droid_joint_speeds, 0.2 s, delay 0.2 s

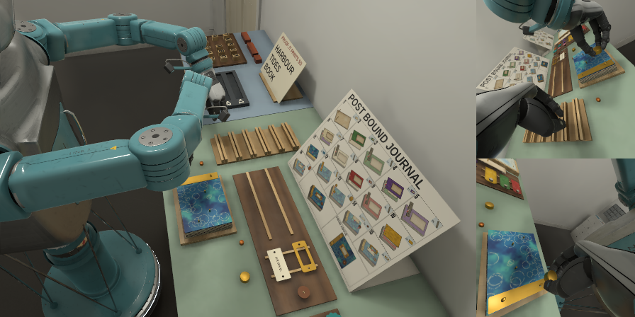R joints 102 6 -101 82 114 -107 -143, 416 -59 114, 4 3 -100, -78 -63 -5, 16, tips 16 32 124, 21 65 125, 4 62 125. L joints 80 41 -69 98 83 -63 -10, 537 118 128, 0 0 -100, -47 88 0, 5, tips 15 -37 124, 21 -57 126, 4 -57 125. Torso joints 257. Base. Camera 415 -644 781, 17 65 -74, 97 -25 1

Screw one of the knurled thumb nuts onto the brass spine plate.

[0.02, -0.01, 0.01, 0.06, 0.02, 0.01, 0.07, 0.98, 0.000, 0.000, 0.000, 0.000, 0.000, 0.000, 0.000, 0.000, 0.000, -0.01, 0.06, 0.01, 0.09, 0.00, 0.01, 0.03, 0.96, 0.000, 0.000, 0.000, 0.000, 0.000, 0.000, 0.000, 0.000, 0.000, 0.000, 0.011, -0.006, 0.00]
